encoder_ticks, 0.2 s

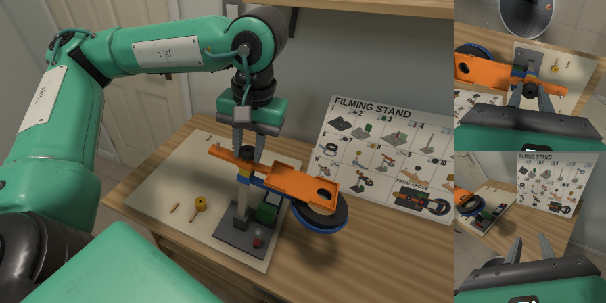R joints 58 98 -51 140 -81 40 -1, 441 -290 274, 55 56 -62, 71 -71 0, 36. L joints 105 51 -79 128 -69 101 -89, 408 192 305, 0 0 -100, -18 98 0, 31. Torso joints 603. Base. Head 34 42. Camera 122 46 600, 61 42 -67, 56 -83 0
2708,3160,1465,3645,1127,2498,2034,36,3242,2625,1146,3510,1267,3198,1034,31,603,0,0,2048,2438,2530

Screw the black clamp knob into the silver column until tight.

2707,3161,1464,3645,1126,2496,2033,36,3213,2622,1175,3508,1263,3213,733,20,603,0,0,2048,2438,2530
